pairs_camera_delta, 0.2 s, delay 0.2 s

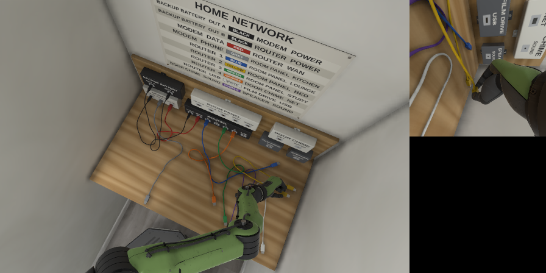R 333 242 1189, 70 51 50, 46 -86 24, 3, tips 15 34 124, 16 59 126, 7 44 64, -10 42 56. Base. Camera 2063, -1 -31 -95

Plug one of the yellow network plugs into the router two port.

position x=-67 y=-89 z=-22 rotation rx=+3.0 ry=+0.2 rz=-9.7 grip=-3 thumb thumb_x=+4 thumb_y=+26 thumb_z=-11 index index_x=+5 index_y=-25 index_z=-12 middle middle_x=+0 middle_y=+1 middle_z=-1 ring ring_x=+0 ring_y=+0 ring_z=+0 | base forward=+0 left=+0 turn_left=+0.0
